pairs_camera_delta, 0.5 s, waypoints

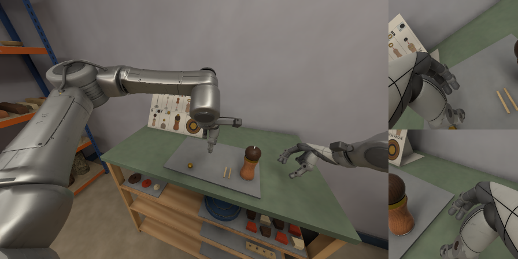R 351 140 488, -45 73 51, 16 -49 85, 56, tips 13 15 134, 26 87 136, 7 86 135, -11 44 71. L 70 64 517, 1 86 50, -23 49 -84, 36, tips 14 -25 134, 25 -77 135, 6 -77 135, -11 -44 71. Base. Head 17 30. Camera 461, 0 -87 -50

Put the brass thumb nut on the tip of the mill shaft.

R: position x=+0 y=+0 z=+0 rotation rx=+0.1 ry=+0.1 rz=-0.2 grip=+1 thumb thumb_x=+0 thumb_y=-1 thumb_z=+0 index index_x=+0 index_y=+0 index_z=+0 middle middle_x=+0 middle_y=+0 middle_z=+0 ring ring_x=+0 ring_y=+0 ring_z=+0 | L: position x=-86 y=+51 z=+48 rotation rx=+0.0 ry=-13.8 rz=-7.8 grip=-8 thumb thumb_x=+0 thumb_y=-5 thumb_z=+0 index index_x=+0 index_y=+4 index_z=+0 middle middle_x=+0 middle_y=+4 middle_z=+0 ring ring_x=+0 ring_y=+0 ring_z=+1 | base forward=+0 left=+0 turn_left=+0.0
